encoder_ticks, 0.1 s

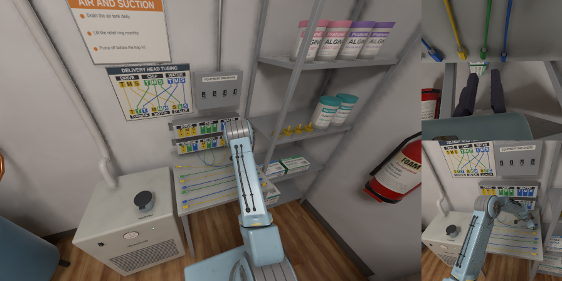R joints 8 55 -18 85 -30 27 67, 653 -286 65, 18 -48 -86, 94 35 0, 22. Torso joints 532. Camera 23 159 735, 77 -23 -59, -29 -96 0
2139,2679,1838,3020,1702,2353,2807,22,532

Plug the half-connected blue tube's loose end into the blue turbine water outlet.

2147,2753,1831,2875,1714,2464,2800,22,532
